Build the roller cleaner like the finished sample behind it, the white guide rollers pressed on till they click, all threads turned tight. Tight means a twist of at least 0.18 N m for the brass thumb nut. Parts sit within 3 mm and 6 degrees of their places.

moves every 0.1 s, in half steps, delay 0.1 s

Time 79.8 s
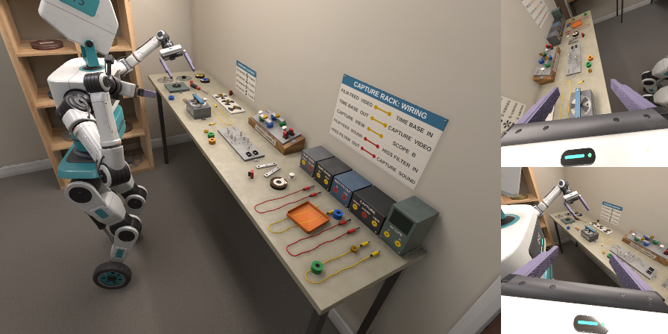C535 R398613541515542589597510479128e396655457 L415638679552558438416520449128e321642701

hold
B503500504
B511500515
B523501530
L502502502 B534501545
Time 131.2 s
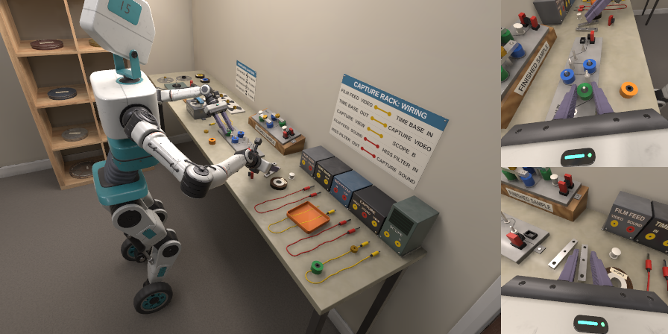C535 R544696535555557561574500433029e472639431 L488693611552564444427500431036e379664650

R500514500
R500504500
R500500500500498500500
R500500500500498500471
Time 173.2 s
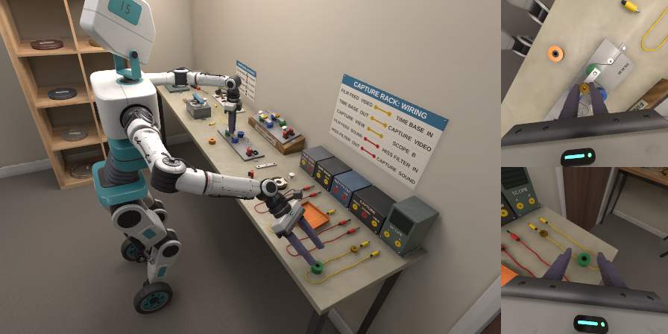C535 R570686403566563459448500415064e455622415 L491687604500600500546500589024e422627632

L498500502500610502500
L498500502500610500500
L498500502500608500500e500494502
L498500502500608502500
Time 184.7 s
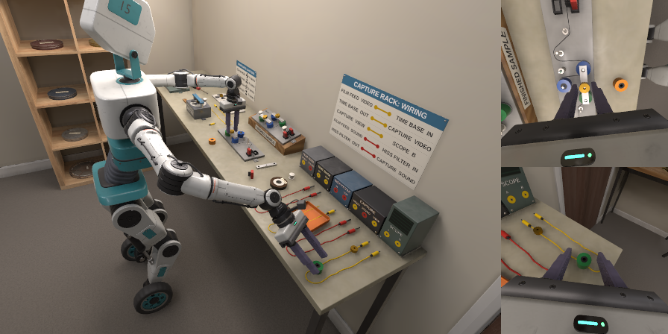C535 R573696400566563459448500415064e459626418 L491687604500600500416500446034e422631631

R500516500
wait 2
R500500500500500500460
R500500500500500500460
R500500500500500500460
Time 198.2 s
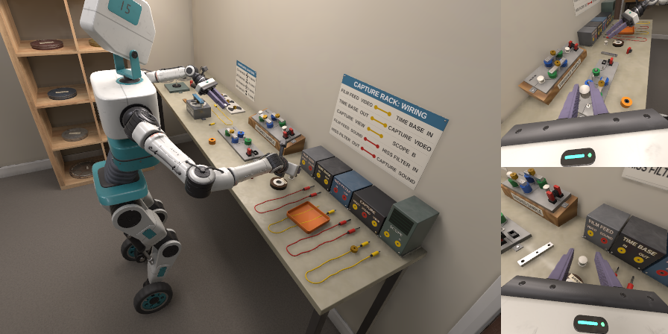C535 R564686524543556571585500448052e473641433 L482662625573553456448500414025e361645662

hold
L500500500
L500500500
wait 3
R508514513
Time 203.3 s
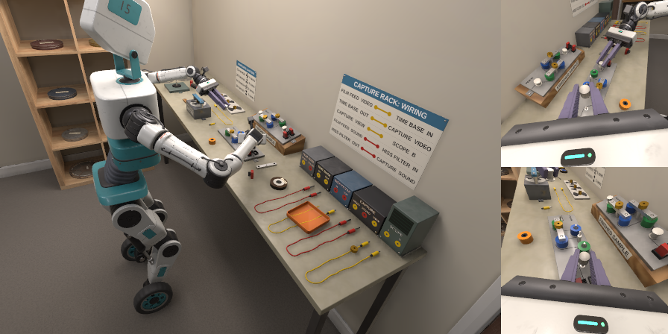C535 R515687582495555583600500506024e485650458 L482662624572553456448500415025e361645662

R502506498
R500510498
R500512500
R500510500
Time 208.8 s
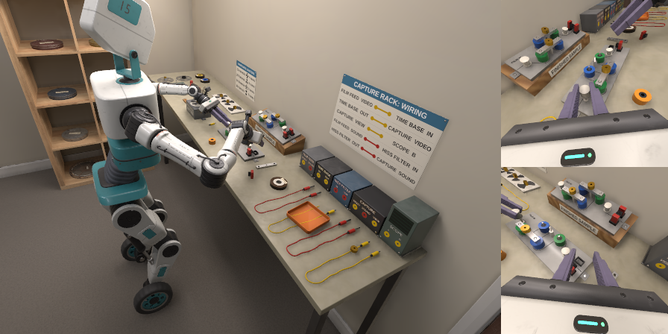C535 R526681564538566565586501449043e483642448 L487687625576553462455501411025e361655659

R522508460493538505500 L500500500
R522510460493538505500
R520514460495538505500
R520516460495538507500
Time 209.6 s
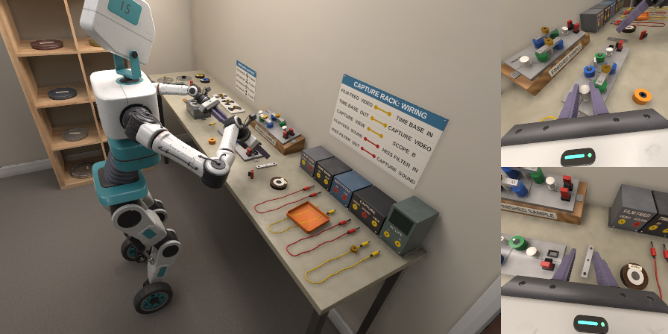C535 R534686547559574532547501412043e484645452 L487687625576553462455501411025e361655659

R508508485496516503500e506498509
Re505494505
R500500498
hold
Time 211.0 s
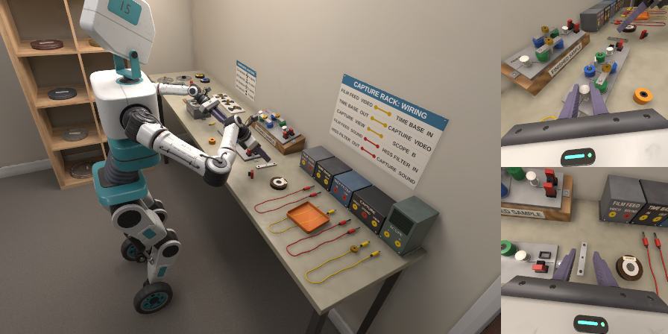C535 R535687545560575526540500409043e485644453 L487689625576553462455500411025e361655659

L500510500
L500510500
L500510500
L500510500
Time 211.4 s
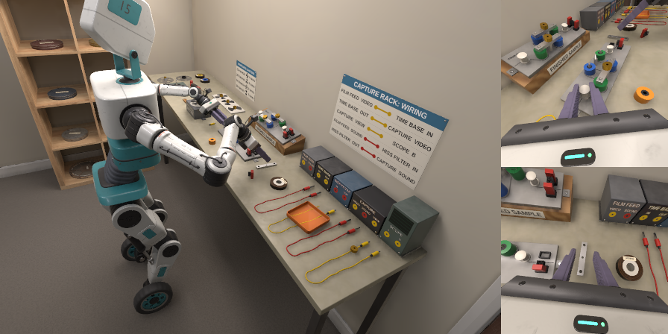C535 R535687545560575526540500409043e485644453 L487691625576553462455499411025e361656658

L502512500
L502510500
L500510500
L500510500
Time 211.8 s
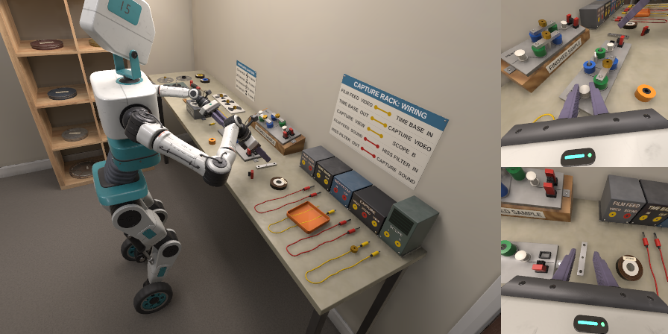C535 R535687545560575526540500409043e485644453 L487693625576553462455500411025e361657658

L500508500
L500506500
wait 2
L500512500
L500520500
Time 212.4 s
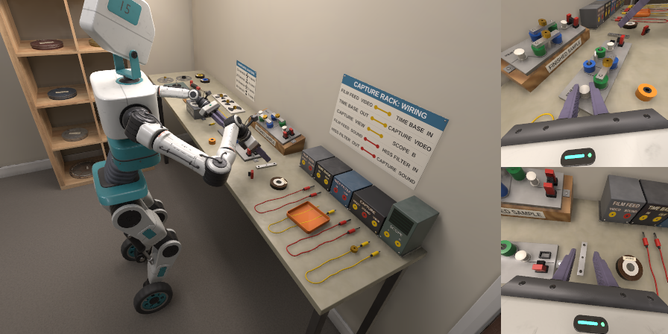C535 R535687545560575526540500409043e485644453 L487693625576553462455500411025e361657658

L498526502
R502502502 L498532502
L498540502
L496546503
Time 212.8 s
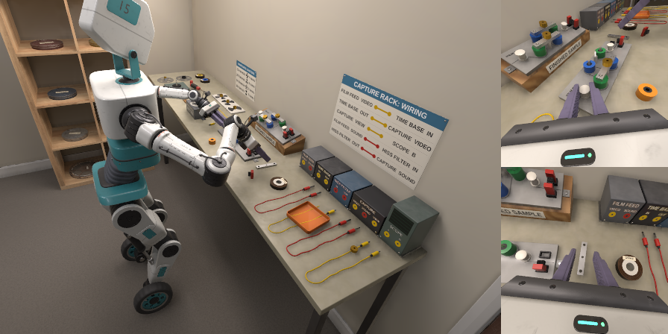C535 R535687545561575526540500409043e485644453 L487693625577550461455500411025e360658657

L496554503
L496558503
hold
R505504503500500502500
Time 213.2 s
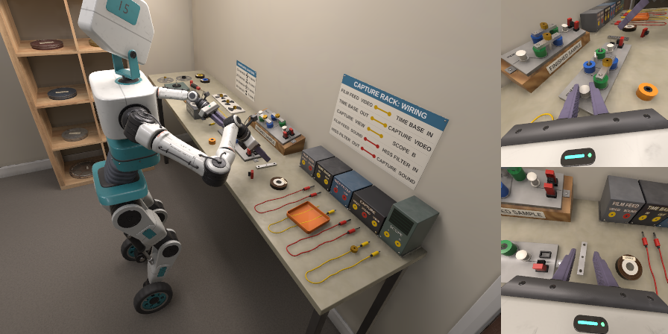C535 R535687545561575527540500409043e485644453 L487693625579548461455501411025e359659657

hold
hold
L496548503
L498538502
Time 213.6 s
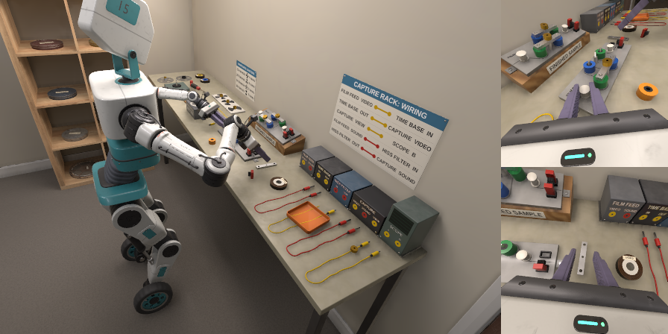C535 R535687545560575527540500409043e485644453 L487693625578549461455501411025e359659657

L498526500
L500516500e509490505
L502504500e509486507
L502496500
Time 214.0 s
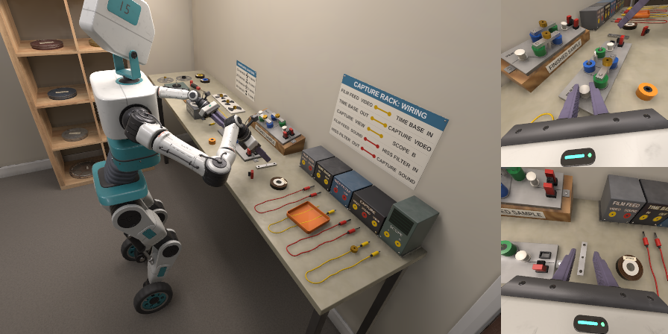C535 R535687545560575527540500409043e485645453 L487693625577552462455500411025e361657658

L502492500
hold
hold
R507516503
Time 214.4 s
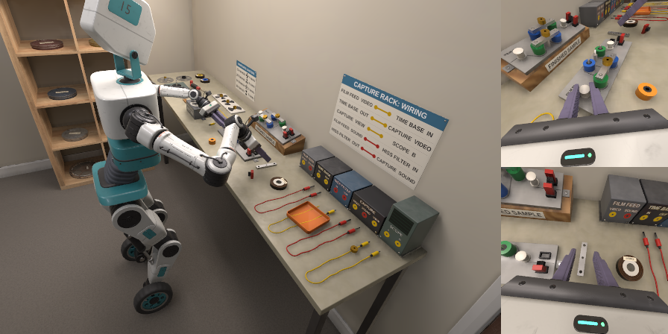C535 R535687545560575527540500409043e485644453 L487693625575554462455500411025e361656658

R513532508500502500500
R513542508
R511544506500502500500
R507538503
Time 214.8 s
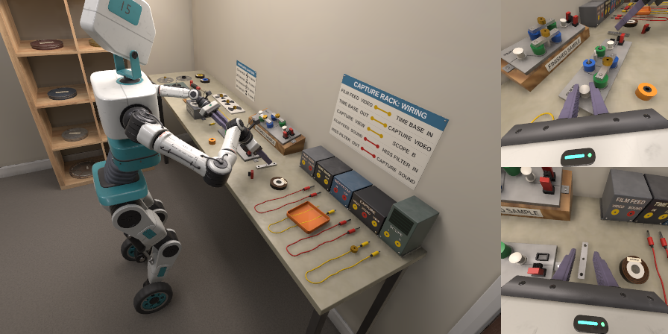C535 R538694547560576526539500408043e485648455 L487694625575554462455500411025e361656658

R500528502
R500514498
R500504498
hold
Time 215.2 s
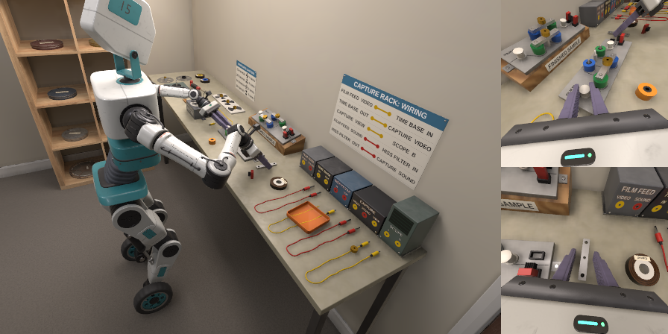C535 R538699547560576526539500408043e484649456 L487694625575554462455500411025e361656658

R500500500500500500460
R500500500500500500460
R500500500500500500460
hold
R500500500500500500476
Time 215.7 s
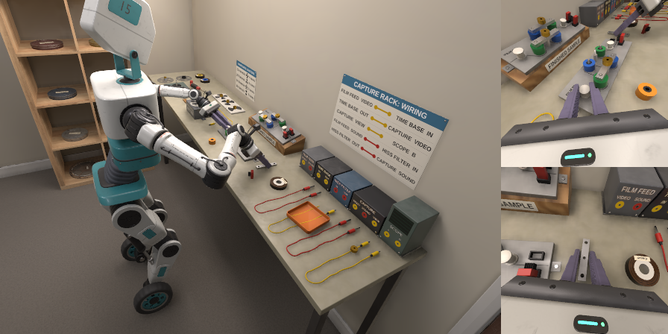C535 R538699547560576525539500408017e484649456 L487694625575554462455500411025e361656658

hold
hold
hold
hold
hold
hold
L500500500500500500500
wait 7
L500500500500500500510
L500500500500500500508
hold
hold
hold
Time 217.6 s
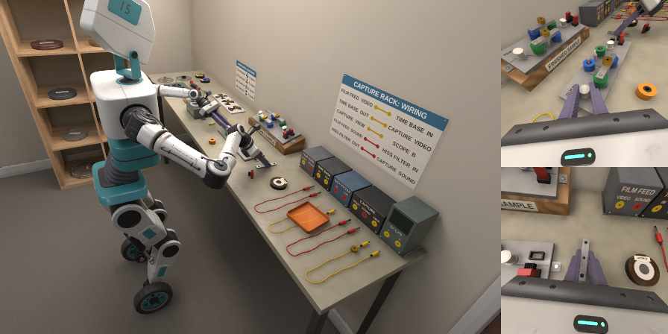C535 R538699547560576525539500408017e484649456 L487693625575554462455500411033e361656658

hold
R498494500500498500500 L500496500
R495472509500492500500 L500470500498500498500
R491452522500484500500 L498440500
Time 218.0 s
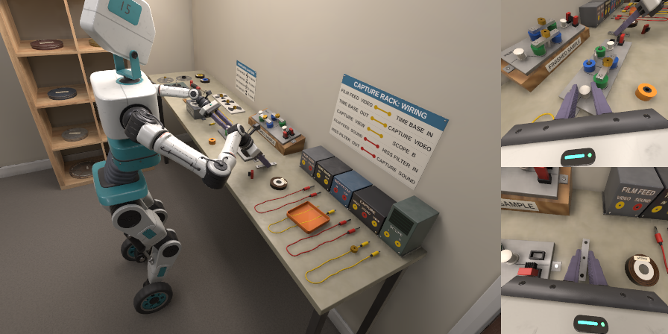C535 R538697548560576527541500409017e484649456 L487691625575553462455500411033e361655659

R485452535500474500500 L492418499500504502500
R481460544500466500500 L488408498503508504500
R477468548502464500500 L484410499503508506500
R477472548502462500500 L484420499503508506500
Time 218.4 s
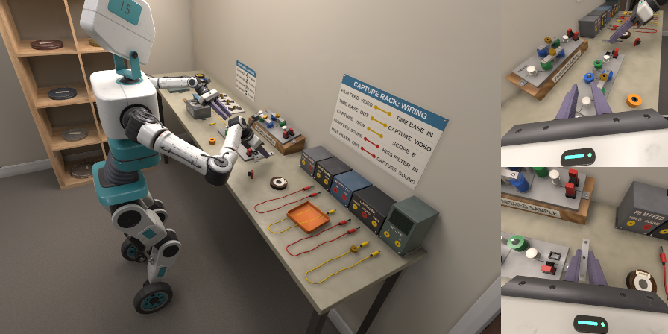C535 R534688556552576540561500421017e486645456 L484672625573555460452500412033e362648661

R477474548500462500500 L486438500503508504500
R477476548500462500500 L490460500
R475480547500462500500 L496482501
R477482544502462500500
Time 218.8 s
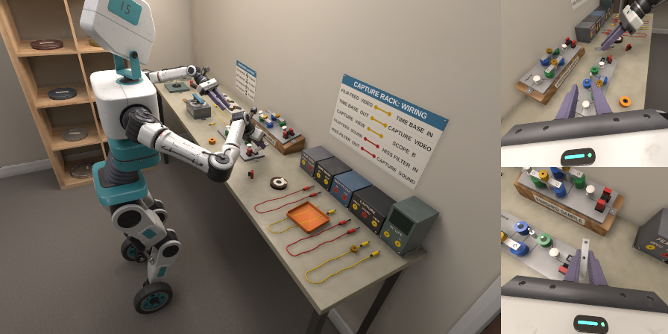C535 R528682568537576554583500444017e487643458 L482662625570557458449500414033e363644662

R475484547502462500500
R475488547500462500500
R475490545500462500500
R475494545500462500500
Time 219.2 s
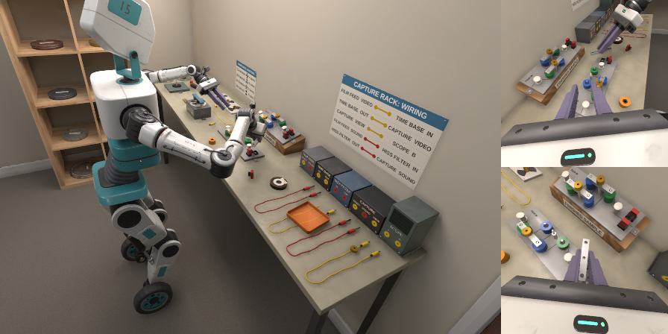C535 R523680577522575562594500467017e489642464 L482662625570557458449500414033e363645662

R475496545500462500500
R474496543500462500500
R476496542500464498500
R476498540500464498500
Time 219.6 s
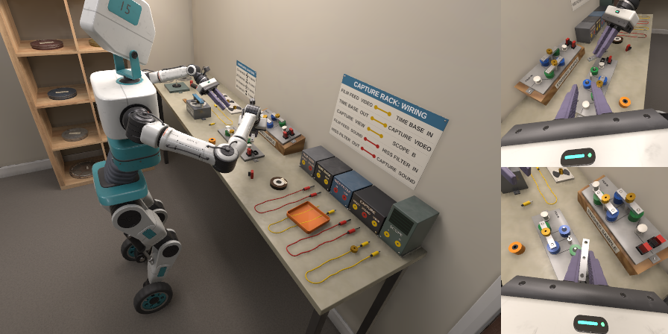C535 R518679586504576565600500494017e491642473 L482662625570557458449500414033e363645662

R474498541500462500500
R474498541500462500500
R474498543500462500500
R474500541500464498500
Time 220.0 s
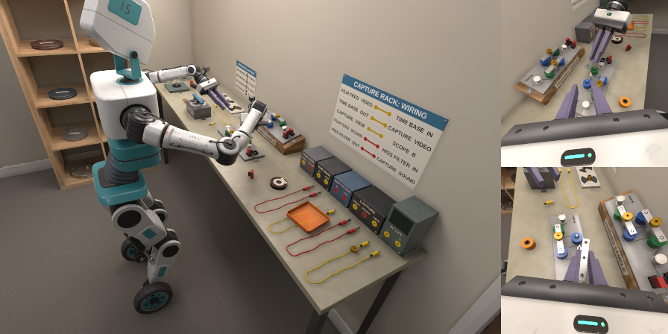C535 R512679595485576564597500523017e491642486 L482662625570557458449500414033e363645662

R478502538500464498500
R479504534500468500500
R484514525500476500500
R490522514502486498500
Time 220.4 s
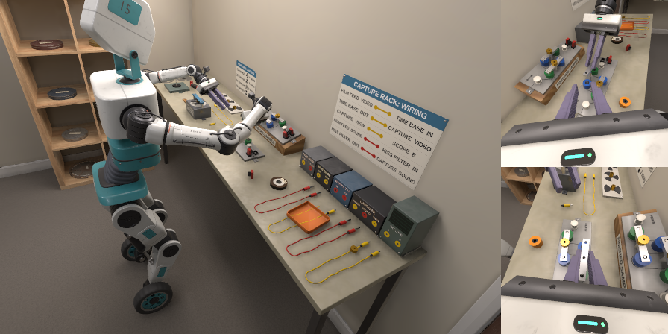C535 R508680602470576558589500545017e490640499 L482663625570557458449500414033e363645662

R497516505
hold
R500500500
hold
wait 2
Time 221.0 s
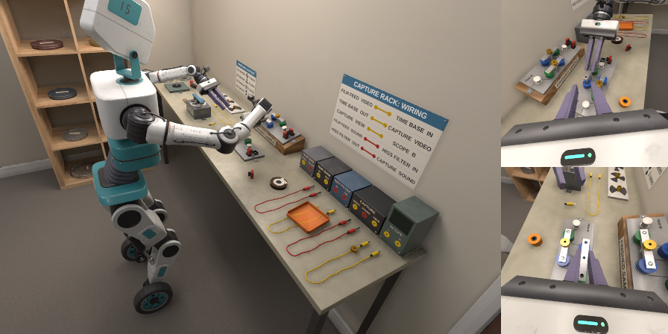C535 R507682603470575558588499547017e489641500 L482662625570557458449500414033e363645662

R500500500500498502500
hold
R500500500500500500500
hold
hold
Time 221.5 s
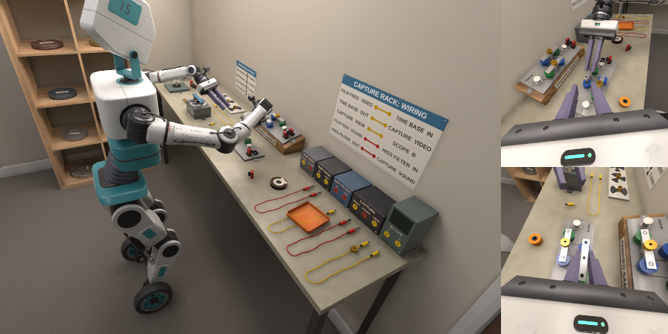C535 R507682603469575558588500548017e489641500 L482662625570557458449500414033e363645662

R500500500
R500502500498500500500
R500506500
R500508502
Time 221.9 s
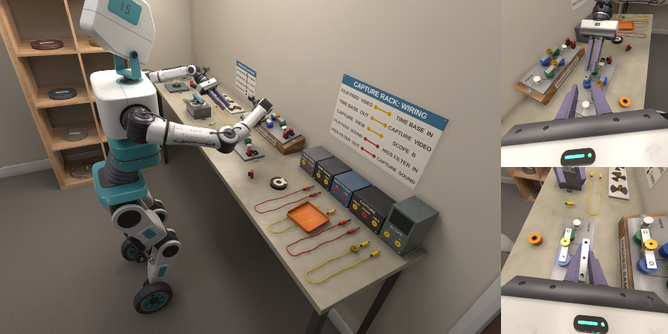C535 R507683603469576557588500548017e489641501 L482662625570557458449500414033e363645662

R500510500
R500510500
R500510500
R500510500
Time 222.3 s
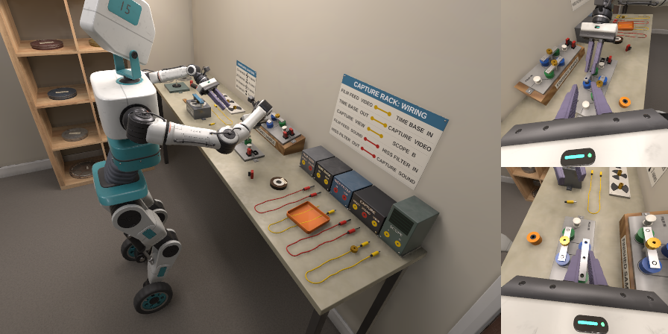C535 R507685603469576557588500548017e489642501 L482662625570557458449500414033e363645662

R500512500
R500510500
R500510500
R500510500
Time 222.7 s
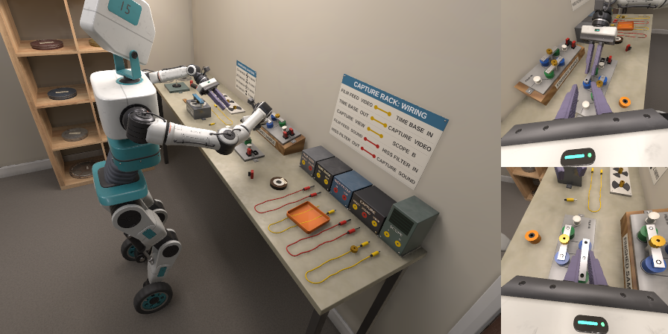C535 R507687603469576557588500548017e489643501 L482662625570557458449500414033e363645662

R500510500
R500506500
hold
hold
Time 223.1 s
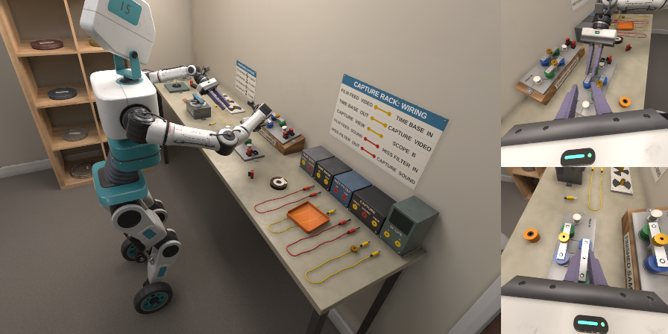C535 R507689603469576557588500548017e489644501 L482662625570557458449500414033e363645662

R500500500500500498510
R500500500500500498507
hold
hold
R500494500
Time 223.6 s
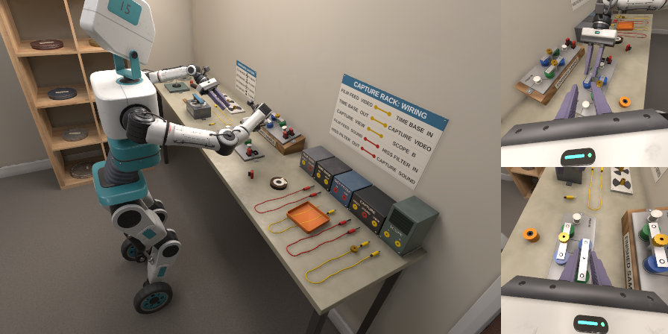C535 R507689603469576557588499548026e489644501 L482662625570557458449500414033e363645662

R500474500
R500452500
R500432500
R500428500
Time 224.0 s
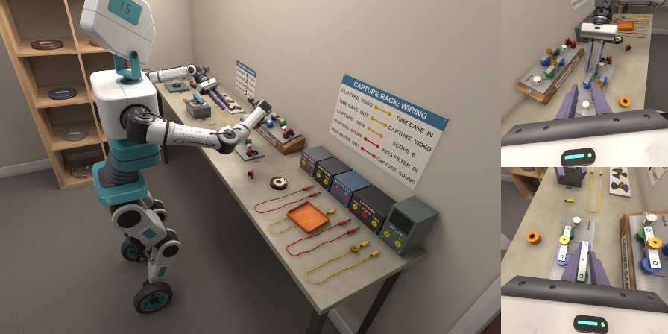C535 R507682603470576557588499548024e490639501 L482662625570557458449500414033e363645662

R500442500
R500462500
R500482500
R500494500
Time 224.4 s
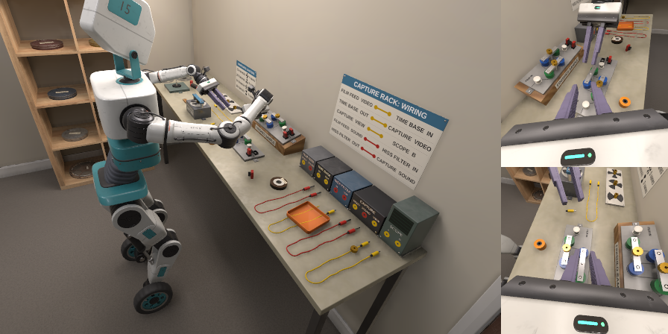C535 R507670603470576557588499548024e490635501 L482662625570557458449500414033e363645662

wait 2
B500500499
B500500494
B500500485
B500500475
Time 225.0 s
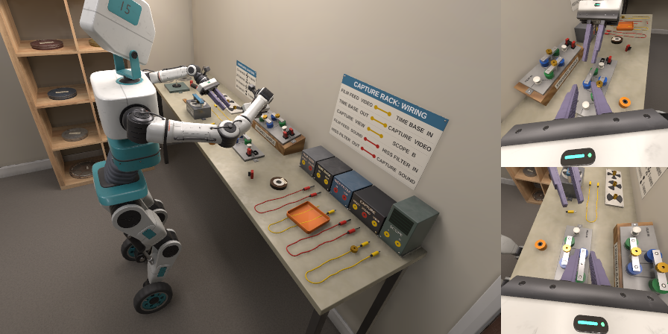C535 R509670601471576558589499546024e490635499 L484662623570557456447500415033e366645663

L502500498 B500500465
R502500498 B500500456
L502500498500502500500 B500500448
B500500441
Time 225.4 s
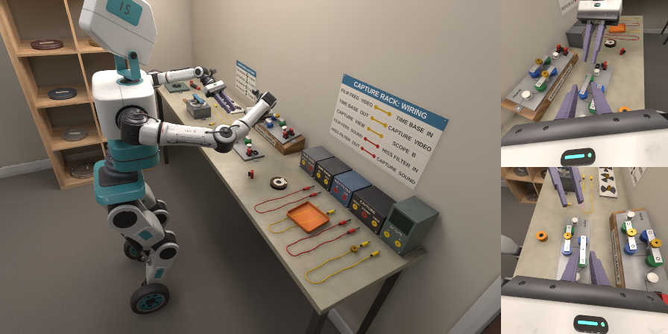C535 R517670583478576561594499534024e485635485 L495663608563557447436500423033e383645663

R500500498 B500500434
B500500429
R500500498500502502500 B500500425
B500500422
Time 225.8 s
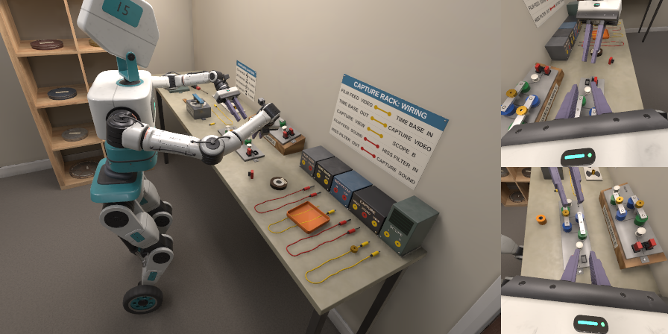C535 R524670556490576564599499516024e473635462 L508662585552557437423500436033e411645658

R500500500500500500500 L500500498 B500500420
B500500420
B500500421
B500500424
